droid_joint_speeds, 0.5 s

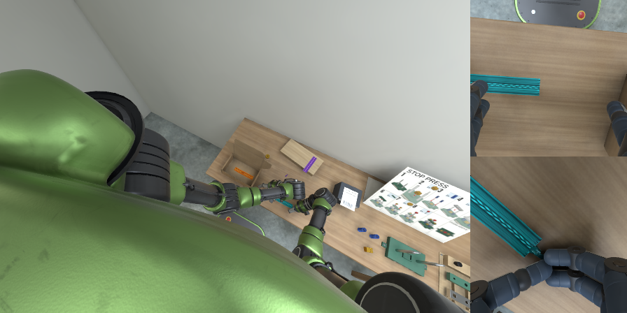R joints 9 -1 74 22 -106 34, 369 -228 0, 0 0 -100, 73 -68 0, 0, tips 0 -5 129, 12 4 131, -12 3 130. L joints -50 15 62 -28 -108 -43, 377 -55 50, 0 3 -100, 4 100 3, 126, tips 0 75 145, 12 -74 147, -12 -74 147. Torso joints 796. Base. Camera 87 28 981, 38 21 -90, 48 -88 0

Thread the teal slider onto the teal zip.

[-0.01, 0.00, 0.00, 0.00, 0.00, 0.01, 1.00, 0.000, -0.009, 0.007, 0.000, 0.010, 0.008, 0.000, 0.009, 0.009, 0.00, 0.00, 0.00, 0.00, 0.00, 0.00, 0.00, 0.000, 0.000, 0.000, 0.000, 0.000, 0.000, 0.000, 0.000, 0.000, 0.000, 0.000, 0.000, 0.000]
